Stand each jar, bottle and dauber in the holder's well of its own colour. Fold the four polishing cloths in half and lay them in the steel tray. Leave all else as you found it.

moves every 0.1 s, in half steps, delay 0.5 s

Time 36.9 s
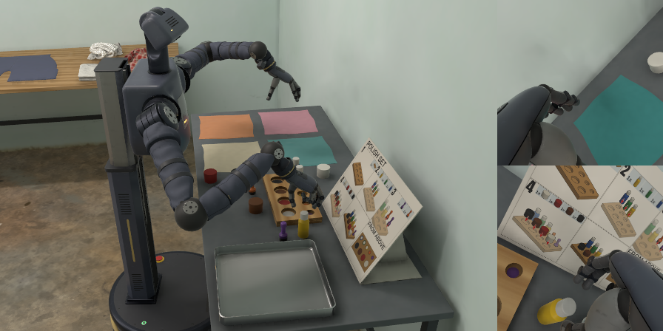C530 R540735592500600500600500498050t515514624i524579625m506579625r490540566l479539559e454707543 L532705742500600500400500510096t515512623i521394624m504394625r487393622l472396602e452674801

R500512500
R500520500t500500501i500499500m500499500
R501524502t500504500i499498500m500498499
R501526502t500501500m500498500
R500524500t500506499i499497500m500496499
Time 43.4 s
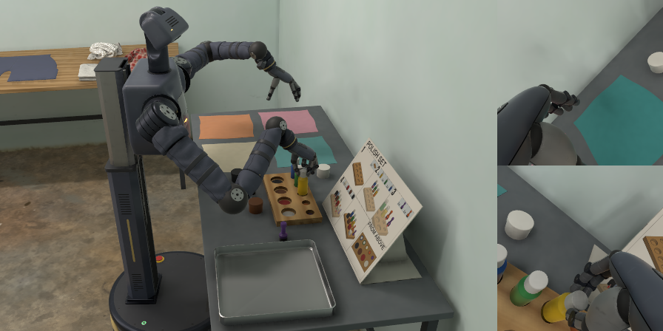C530 R544737647500600499599500512018t515530624i524563625m505563625r490543556l478542551e482719579 L532705743500600500400500510096t515512623i521394624m504394625r487393622l472396602e452673801

R499508498
R500506500
hold
R500500500
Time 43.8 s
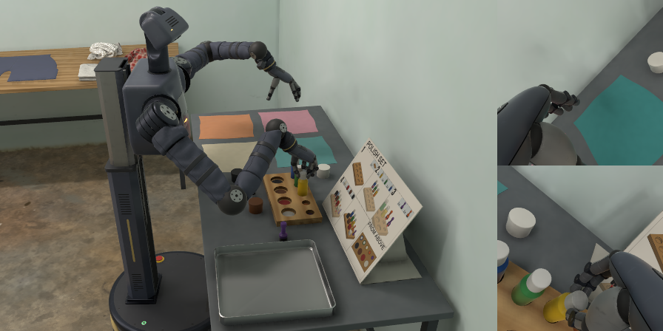C530 R544739647500600499599500513018t515530624i524563625m505563625r490543556l478542551e482720579 L532705743500600500400500510096t515512623i521394624m504394625r487393622l472396602e452673801

hold
R500500500t501515496i499490497m501494498
hold
hold
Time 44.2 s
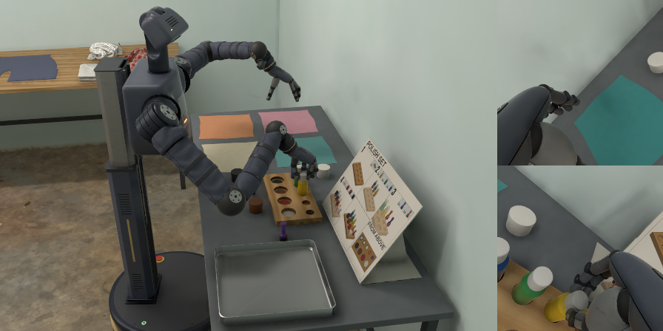C530 R544740647500600499599500512018t515530624i524563625m505563624r490543556l478542551e481721579 L532705742500600500400500510096t515512623i521394624m504394625r487393622l472396602e452673801

hold
Rt501511497i498493498m500496498
Rt500503499i499498499m500499499
Rt500499500i500501500m500501500
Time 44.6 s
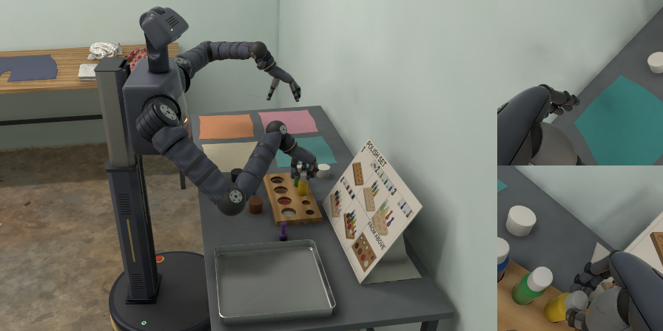C530 R544740647500600499599500512018t515530624i524563625m506563625r490543556l478542551e481721579 L532705743500600500400500510096t515512623i521394624m504394625r487393622l472396602e452673801

Rt500498500i500502500m500502500
Rt500497500i500503500m500503500
Rt500496500i500505500m500505500
Rt501490500i500512500m500511500r500497503l500499501
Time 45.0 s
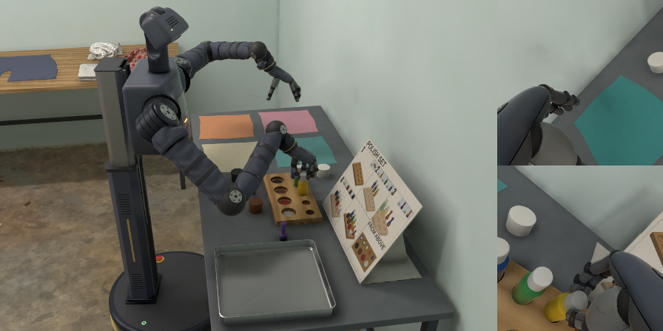C530 R544740647500600499599500512020t514529624i524563625m507564625r490543556l478542551e481721579 L532705743500600500400500510096t515512623i521394624m504394625r487393622l472396602e452673801

Ri500510500r500498506l501498505
Rr500499505l500498504
Rm500501501r500500503l501499506
Rr500500502
